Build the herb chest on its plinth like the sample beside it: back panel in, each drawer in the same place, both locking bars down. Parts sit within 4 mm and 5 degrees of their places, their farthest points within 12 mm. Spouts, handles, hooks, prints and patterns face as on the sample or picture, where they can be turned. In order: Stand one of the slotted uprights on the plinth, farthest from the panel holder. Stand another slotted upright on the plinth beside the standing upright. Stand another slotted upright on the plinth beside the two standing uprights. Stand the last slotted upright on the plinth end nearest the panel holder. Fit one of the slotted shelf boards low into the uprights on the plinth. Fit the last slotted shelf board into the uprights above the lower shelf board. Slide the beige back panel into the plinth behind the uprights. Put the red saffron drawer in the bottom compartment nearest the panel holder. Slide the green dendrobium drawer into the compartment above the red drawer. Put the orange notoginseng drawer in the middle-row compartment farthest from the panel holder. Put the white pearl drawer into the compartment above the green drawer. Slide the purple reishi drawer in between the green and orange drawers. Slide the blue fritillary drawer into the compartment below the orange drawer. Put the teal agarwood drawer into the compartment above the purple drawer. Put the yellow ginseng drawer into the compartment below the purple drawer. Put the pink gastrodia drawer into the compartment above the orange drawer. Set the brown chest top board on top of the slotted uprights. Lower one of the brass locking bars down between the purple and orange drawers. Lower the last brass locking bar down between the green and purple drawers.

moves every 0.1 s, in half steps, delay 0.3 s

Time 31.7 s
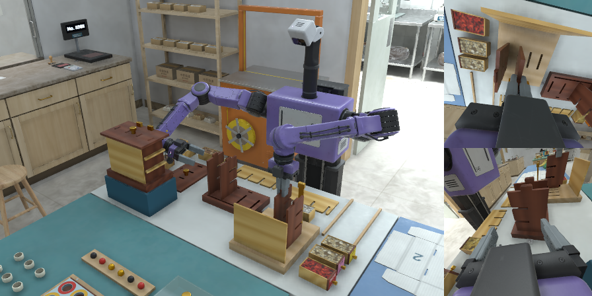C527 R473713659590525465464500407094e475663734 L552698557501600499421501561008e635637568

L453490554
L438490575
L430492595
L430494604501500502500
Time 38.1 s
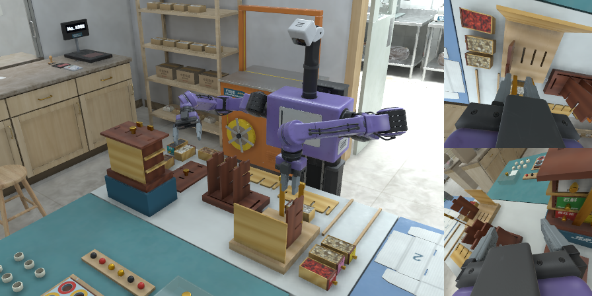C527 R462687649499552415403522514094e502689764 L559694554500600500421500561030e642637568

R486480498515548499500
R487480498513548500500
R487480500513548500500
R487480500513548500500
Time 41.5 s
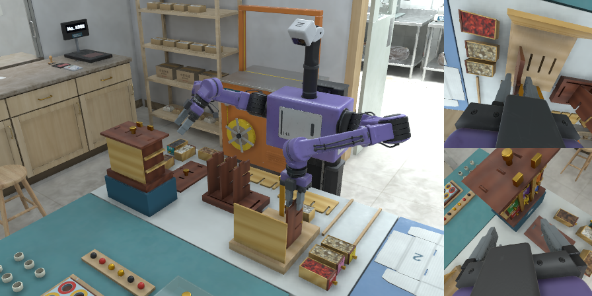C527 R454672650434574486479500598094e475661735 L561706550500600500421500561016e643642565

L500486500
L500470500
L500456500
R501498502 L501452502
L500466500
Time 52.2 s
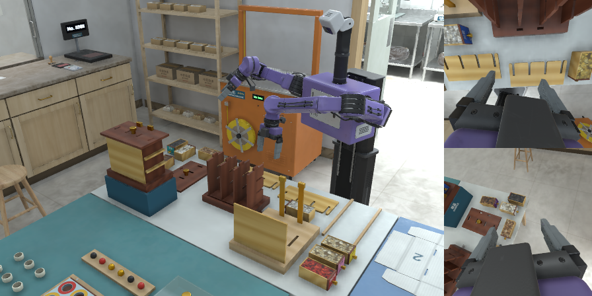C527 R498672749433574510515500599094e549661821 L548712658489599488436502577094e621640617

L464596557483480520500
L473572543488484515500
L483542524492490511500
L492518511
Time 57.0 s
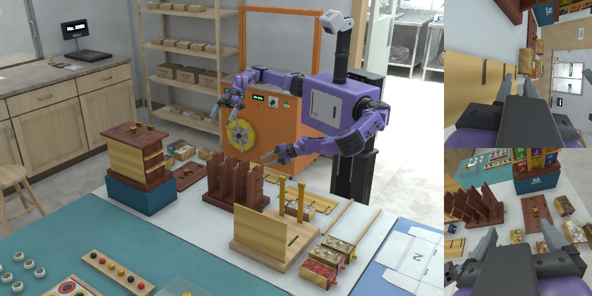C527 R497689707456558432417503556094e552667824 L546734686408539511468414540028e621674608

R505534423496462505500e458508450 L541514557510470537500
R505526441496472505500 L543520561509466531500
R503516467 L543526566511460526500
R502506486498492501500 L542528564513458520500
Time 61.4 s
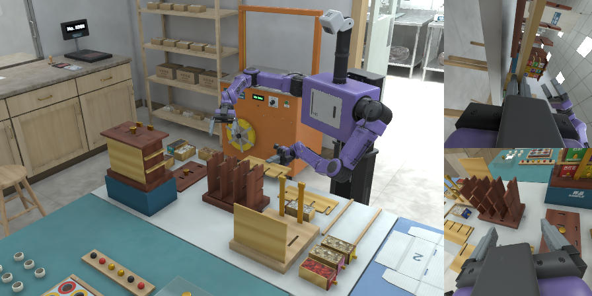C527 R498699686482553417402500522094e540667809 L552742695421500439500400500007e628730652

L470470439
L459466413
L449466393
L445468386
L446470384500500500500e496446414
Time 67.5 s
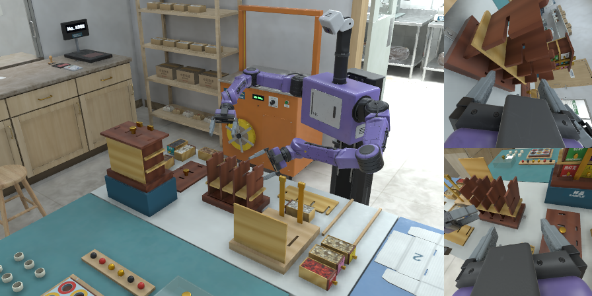C527 R498699686482553417402500522094e540667809 L534719641410530469458421545094e641686599

R608548421508502489500e466506430 L546446480477526469500
R609550423508504489500 L550446479476526467500
R610552425508506489500 L552444478476526467500
R611550427509508491500 L553442477476526467500
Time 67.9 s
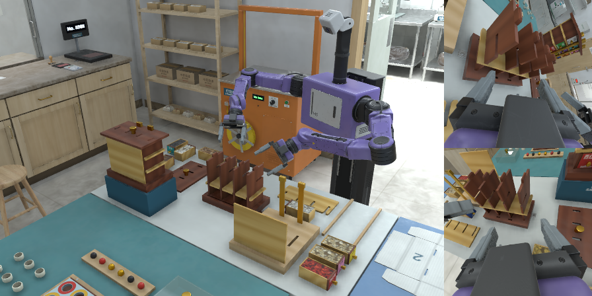C527 R511704677483556419403503523094e536666803 L541711639413543477453437562094e650676595

R611550427511508490500 L555440476476524467500
R611548427513510491500 L557438475475524466500
R609550428516514492500e488522369 L559436474475524466500
R609550428519516493500 L559434471475524466500e546464506
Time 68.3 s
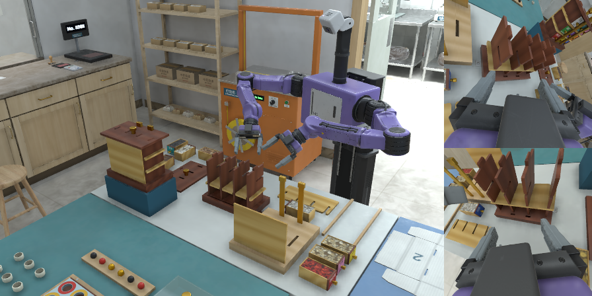C527 R529713664484561423404508525094e530668789 L549701635419556483453456577094e660666593

R609550428520518494500 L561432470476524467500e538474507
R607550429522520495500 L563432469476524467500e536474508
R608550430524520494500 L563430469478524466500e529472508
R608550430528522492500 L554440474481520472500
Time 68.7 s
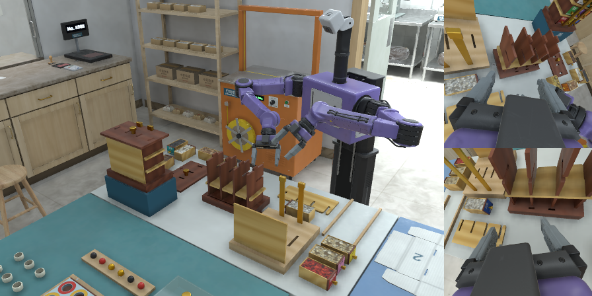C527 R547722651482569430406510533094e528671768 L559691631428568485459476588094e669658594

R609552432530522493500 L542454481486514478500
R609550432530522493500 L524474490491508487500
R606548436530522493500e603512368 L511488494
R591538450526520493500
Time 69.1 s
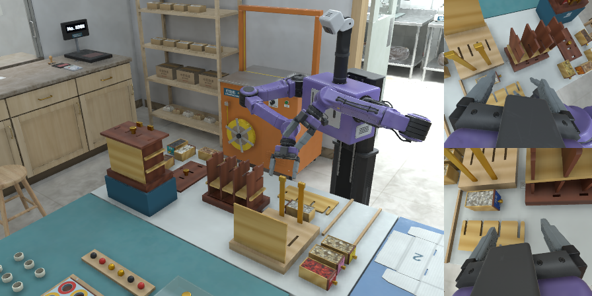C527 R565730639477578442411508545094e534673741 L569679626439578485469495595094e675654595

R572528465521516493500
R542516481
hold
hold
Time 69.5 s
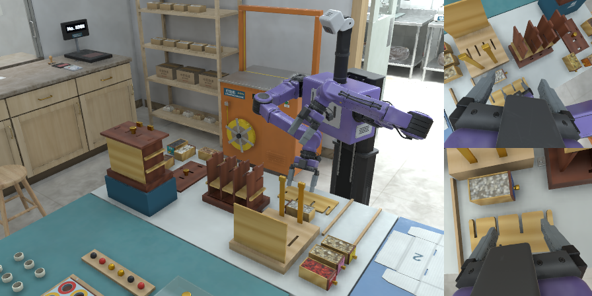C527 R583739628474588461418502557094e550674718 L573676624443581484473500596094e676652595

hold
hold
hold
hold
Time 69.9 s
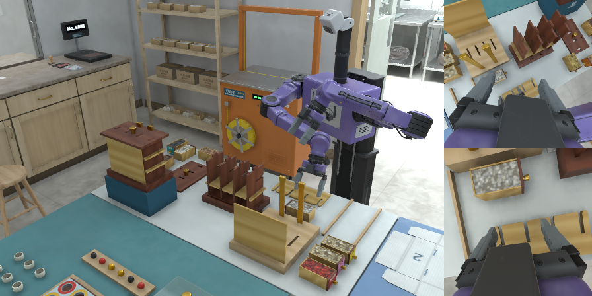C527 R588741626474591466421500561094e556675712 L572676624444581484473500596094e675652595

R496500513 L500500500
R489500531
R478500554e458494536
R473500570502498499500e448494547
R474500568e451496548
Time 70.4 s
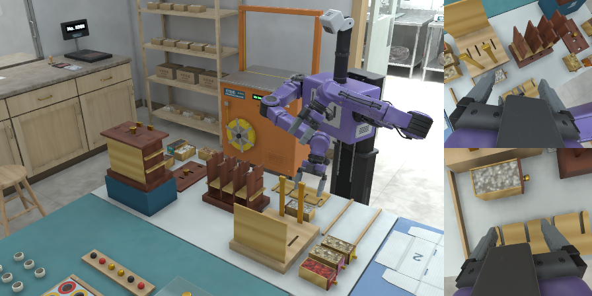C527 R588741626474591466420500561094e556675713 L572676624443581484473500596094e675652595

R479498556
R488500533
hold
hold
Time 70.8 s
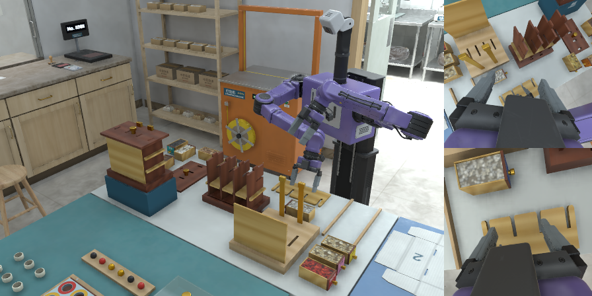C527 R584741636475591466420500560094e548674720 L572676624443581484473500596094e675652595

R500500500
hold
hold
hold
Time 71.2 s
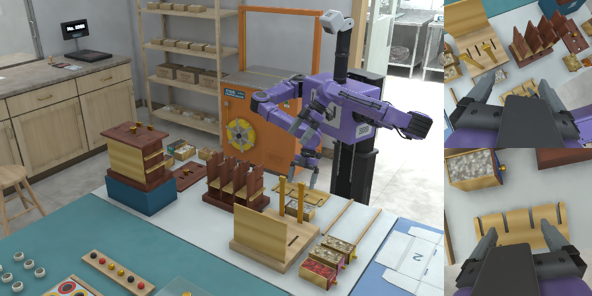C527 R583741640475591466420500560094e545673723 L572676624443581484473500596094e675652595

R500518500
R500534500498500501500
R500546500
R501542502e505526497
R509530513e501520502
R522518529e495508507
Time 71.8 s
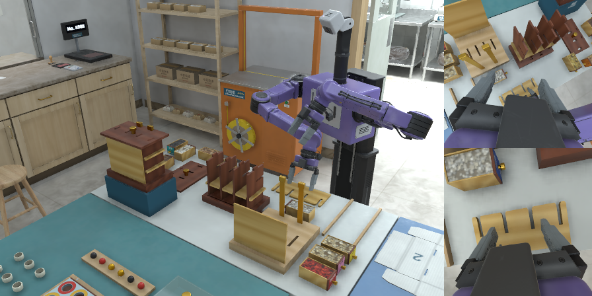C527 R583743640475591466420500560094e545674722 L572676624443581484473500596094e675652595

R535508545e493500508
R542508555
R540508556
R535508550
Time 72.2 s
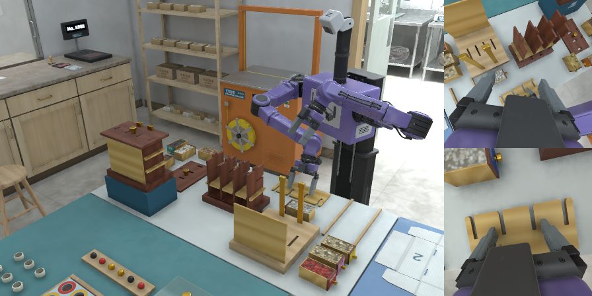C527 R584748641474590466420500560094e546677722 L572676624444581484473500596094e675652595

R525508534
hold
hold
hold
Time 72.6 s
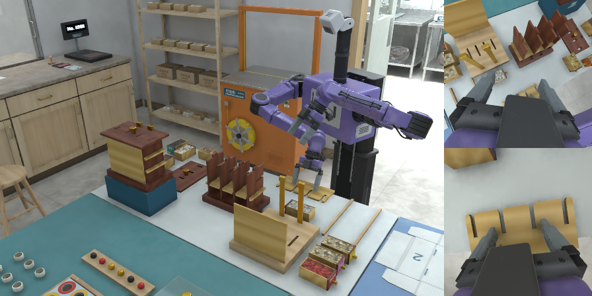C527 R590748650474590465420500560094e545675723 L573676624443581484473500596094e675652595

hold
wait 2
R502490504e496498505
R504474503502500495500e493494508
R504466503501502484500
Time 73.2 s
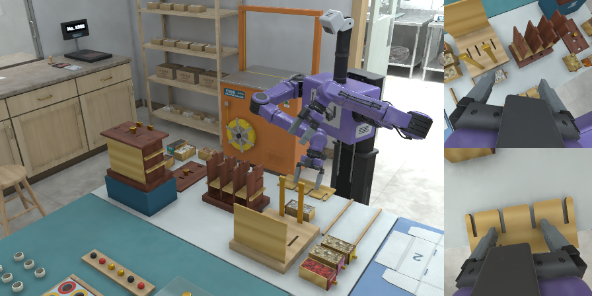C527 R592748652474590465420500560094e545675723 L572676624444581484473500596094e675652595

R505468502499504471460
R507478505495504460460
R511480508490502455460
R513480511487502453474e460540575
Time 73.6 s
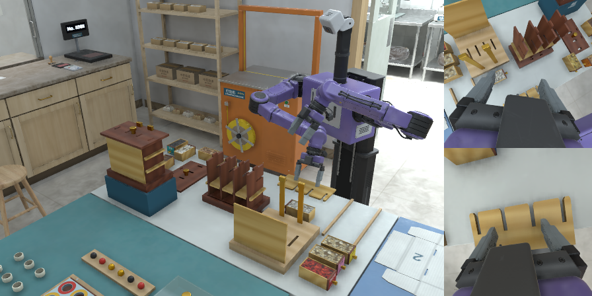C527 R592745652478591466420504560092e544674724 L573676624443581484473500596094e675652595

R513480516485500454500e464548582
R512482519481500456500
R511480521480498456500
R512482523476498458500
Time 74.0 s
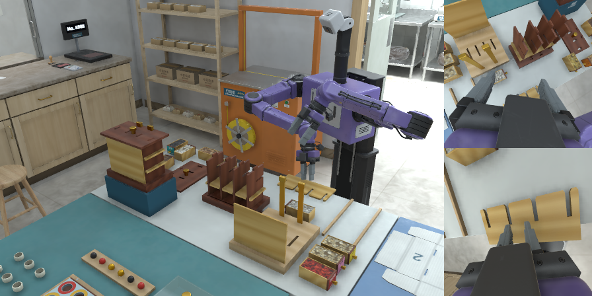C527 R594741653501592461425527561028e538677734 L572676624443581484473500596094e676652595

R511482526474496459500
R511484526471496461500
R511484526469496462500e500552604
R511486526465496464500e510552601
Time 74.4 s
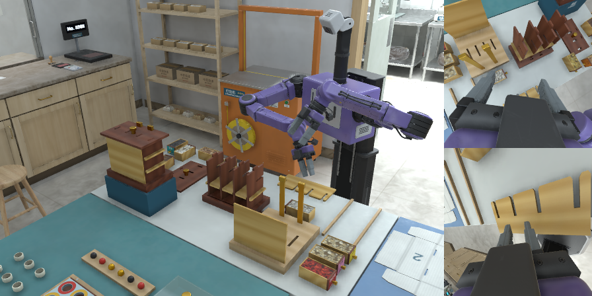C527 R596738657524583450435552555028e533685749 L572676624443581484473500596094e675652595

R511488526465496467500e514548596
R508490525464498469500e518540590
R508492525462498470500
R511492526460500471500
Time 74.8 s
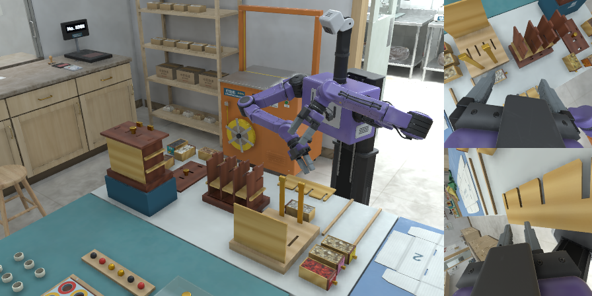C527 R598735661542566438447574542028e532694766 L572676624443581484473500596094e675652595

R511494526458504475500
R514496527457508477500
R517496527457512482500e507494535
R519496528458520484500e510502528
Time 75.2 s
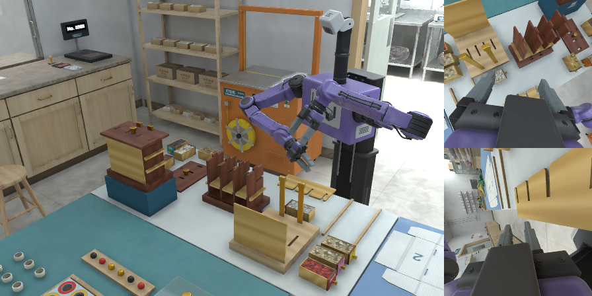C527 R600734666552542426461589523028e535699780 L572676624443581484473500596094e675652595

R519496528461524486500e523522531
R521498527464530487500
R520500526467534488500
R520504521472538490500
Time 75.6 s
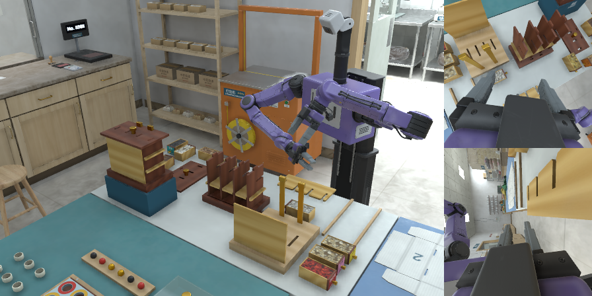C527 R602733670549517415472596503028e537700788 L572676624444581484473500596094e675652595

R515508512479542490500
R512514505484544490500
R507520501488546490500
R504524498490546489500
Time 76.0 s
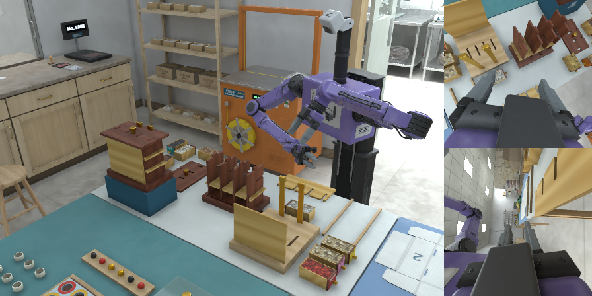C527 R606733674532497405478597490028e545709794 L572676625444581484473500596094e675652595

R500526496494548489500e580566497
R498526492496548488500e584564492
R497528490500548487500
R496530488502546486500
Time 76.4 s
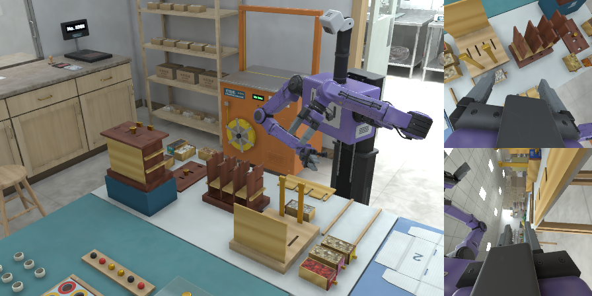C527 R607737675505489401480597488028e556720796 L572676624444581484473500596094e675652595

R496532488502546486500
R496534488503546485500
R496534488503546485500
R496534488504544482500
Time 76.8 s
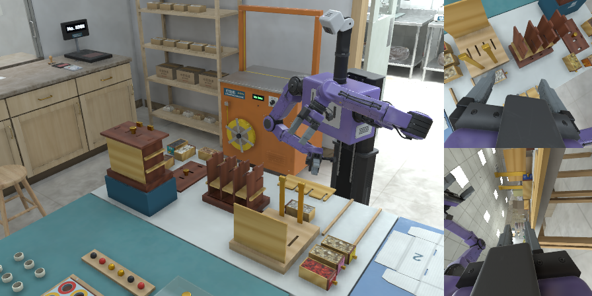C527 R606741673477489403485599493028e570731794 L572676624444581484473500596094e675652595

R496532488504542482500
R497528490505536484500
R498522492505528488500
hold
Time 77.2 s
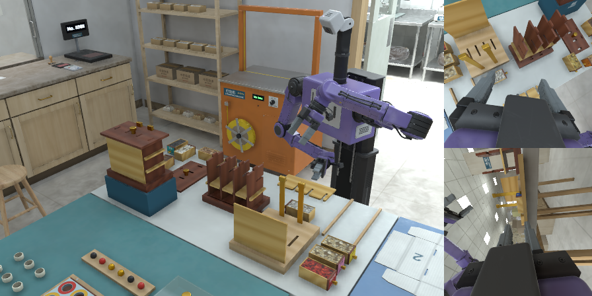C527 R606747671452494412493600497028e585738789 L572676624444581484473500596094e675652595

hold
R498502501501502497500
hold
R500500500
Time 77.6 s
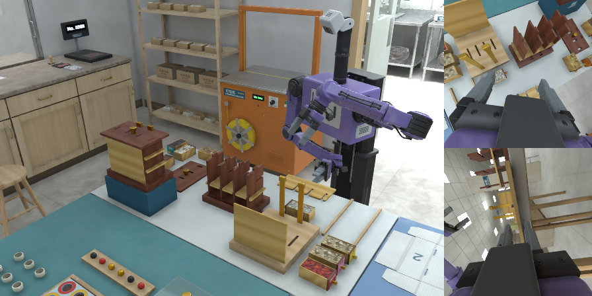C527 R605750669439500421499600500028e595740784 L573676624444581484473500596094e675652595

hold
hold
R493500490
R484500477
R471500461498498501500
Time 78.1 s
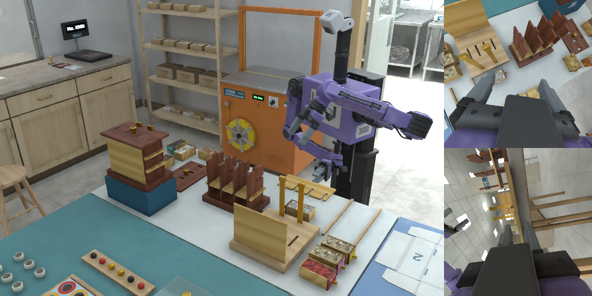C527 R605751670439500421500600500028e596740784 L572676624443581484473500596094e675652595

R462500452
R464500456e485502472
R471498466
R485500481
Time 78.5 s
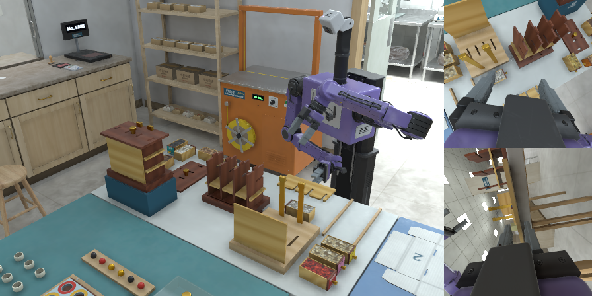C527 R602751665439500421500600500028e595741782 L573676624443581484473500596094e675652595

hold
R498500496
R500500500500500500472
R500500500
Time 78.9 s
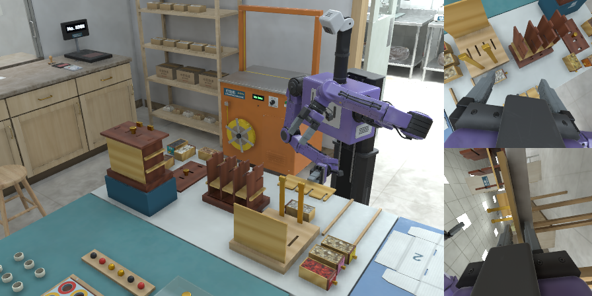C527 R598751660439500420500600500028e592741778 L572676624444581484473500596094e675652595

hold
hold
R500496500
R500482500
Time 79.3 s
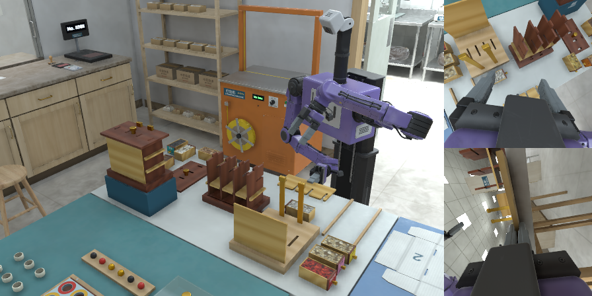C527 R598751660439500420500600500007e592741777 L572676624444581484473500596094e675652595

R500466500
R498452501
R498452501
R498464501
hold
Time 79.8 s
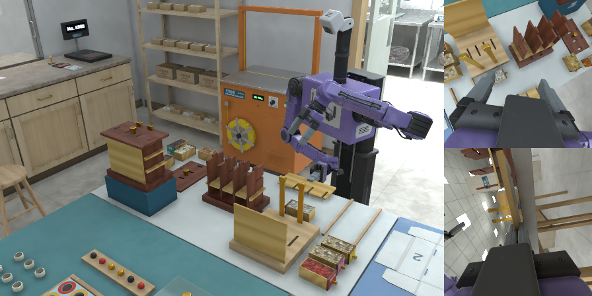C527 R598748660439500420500600500007e592741778 L572676624444581484473500596094e675652595

hold
hold
R487488500e498500505 L481506503502494499500
R466476500e487498509 L460512505503488496464
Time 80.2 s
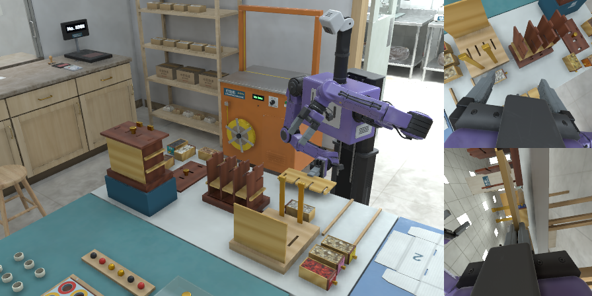C527 R597742660439500420500600500007e592741778 L572676624444581484473500596094e675652595

R432462499e464494514 L423524508505476493500
R400454498e442488514 L396532512507468492500
R380450499e429482515 L377538514506460490500
R371450499e422478516 L371540517506458490500
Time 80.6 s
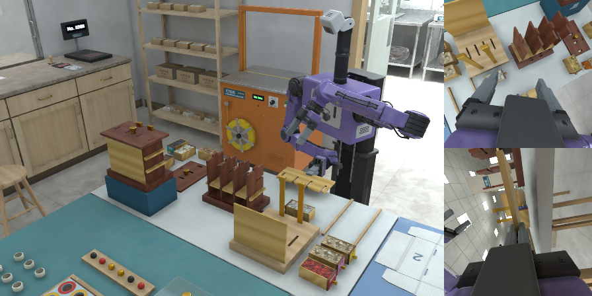C527 R595740660439500420500600500007e592741779 L569677625445582482469500595067e672651595

R371450499e422472514 L371540520506456490500
R372450497e421468512 L371540520506458490500
R372450497e421464509 L372542522507458492500
R372450497e423462508 L373544521507460492500
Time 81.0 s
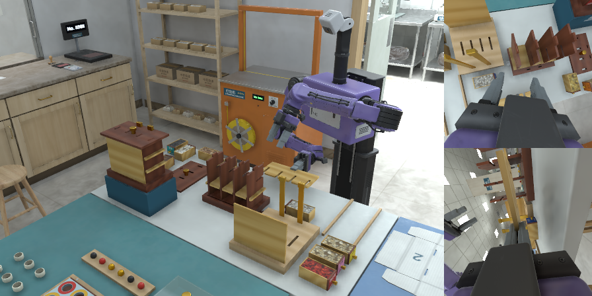C527 R575732659440500420500600500007e581738781 L549683627455586474448499586058e650645599

R374448496e428458508 L380546522505462493500
R379448497498500501500e432458508 L394546521506466495500
R400454498e445462506 L429550515504478498500
R426466500e460470505 L463554508
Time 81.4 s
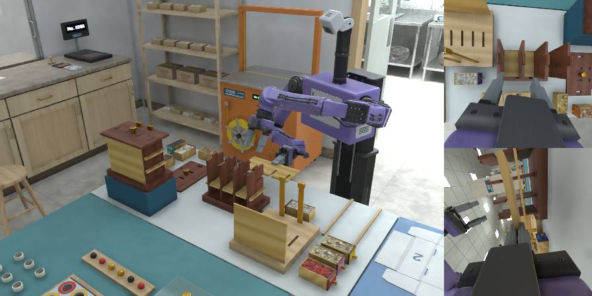C527 R553724659440500420500600500007e568733783 L527691630468589469429499571058e625645611

R459478499 L488550499
L499538494
L500524496500500500500
hold
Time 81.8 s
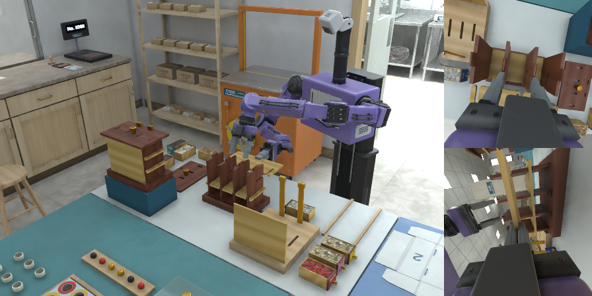C527 R536717658440499420500600499007e557726784 L516699633474591467421500561058e610650624

hold
hold
hold
hold
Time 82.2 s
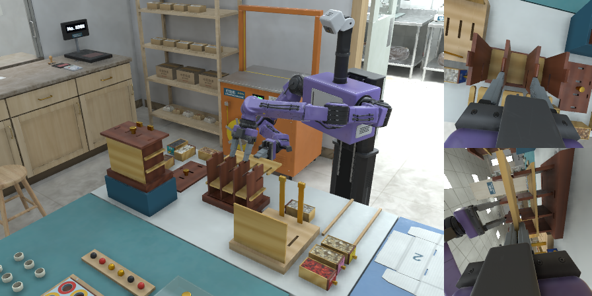C527 R536716658440499420500600499007e556725785 L516701633473590466421500561058e609651624

hold
hold
R496502497
R494502497
hold
R495502496
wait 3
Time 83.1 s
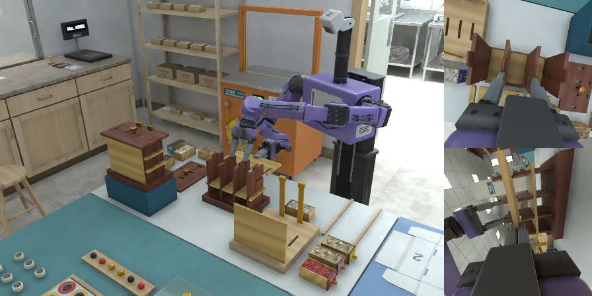C527 R536716658440499420500600499007e556725784 L516701633473590466421500561058e609651624

R491500491
R483500484
R477500478502500499500
R477502474
R472500463
R464502453e493502456
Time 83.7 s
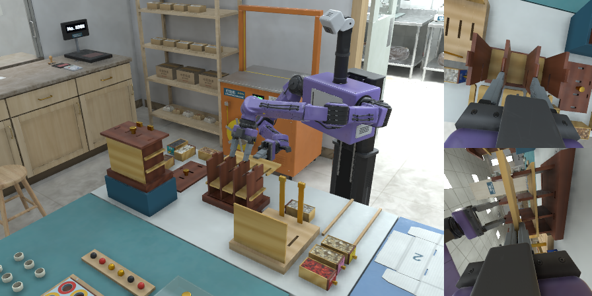C527 R535716657440499420500600499007e556725783 L516701633473590466421500561058e609651624

R457500443e492500450
R456500442
R460500449
R467500458
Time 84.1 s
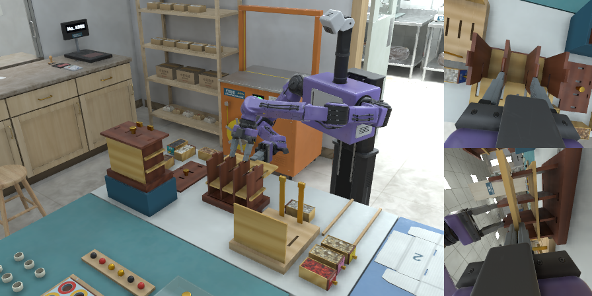C527 R531716653439500421500600500007e554724779 L516701633473590466421500561058e609652624

R476500472
hold
hold
hold
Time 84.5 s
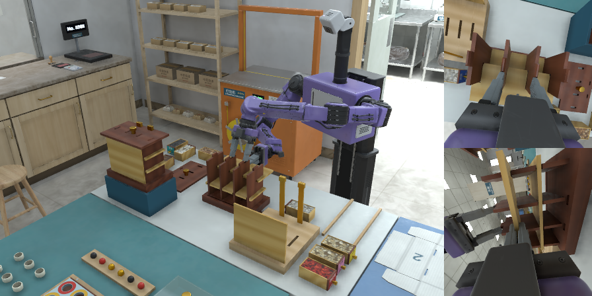C527 R525716645439500420500600500007e552724772 L516701633473590466421500561058e609651624

R486502482
R476502472
R468502460
R464502453e500498457
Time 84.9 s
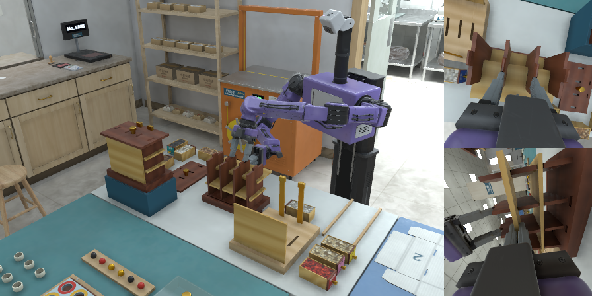C527 R524716644440500420500600500007e552723771 L516701633473590466421500561057e609651624

R465502455
R467502458
R471502466
R474502471
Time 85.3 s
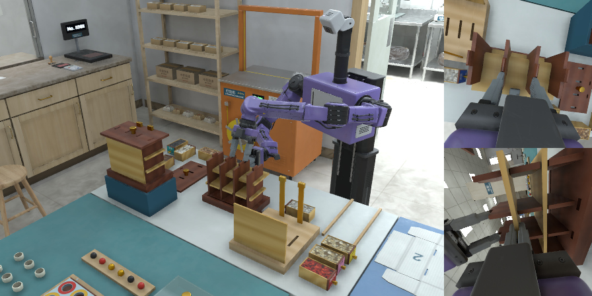C527 R520716638440500420500600500007e551722766 L516701633473590466421500561058e609651624

R480502479
hold
hold
hold
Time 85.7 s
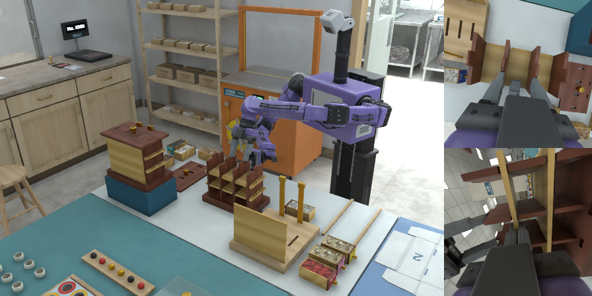C527 R517716634440500420500600500007e551722761 L516701633473590466421500561058e609652624

R489502492
R496502497500500500521 L498514496
R497502499 L498496496502500499500
R504504503 L499474498
R511502517 L499452498498500501500
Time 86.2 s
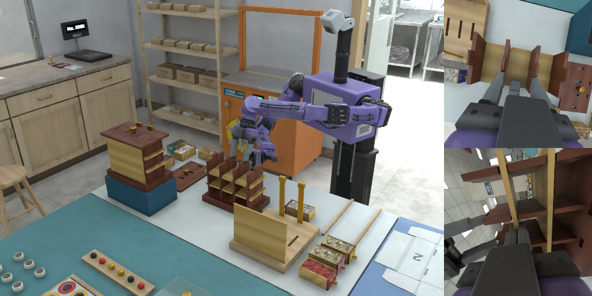C527 R517716634440500420500600500012e551722761 L516701633473590466421500561058e609652624

R524500533e507510530 L502438504
R542498555e511514551 L505454504
R557500574e515516569 L502474504
R567500589e517514584
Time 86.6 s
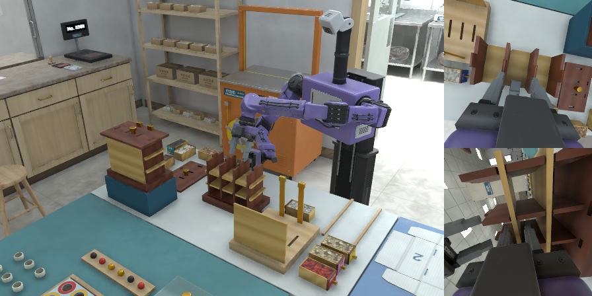C527 R517717634440500420500600500028e551722762 L516697632474590466421500561058e610650624

R575502596e520510591
R577500600e526506593 L500500500
R576500598e528502589
R563500582
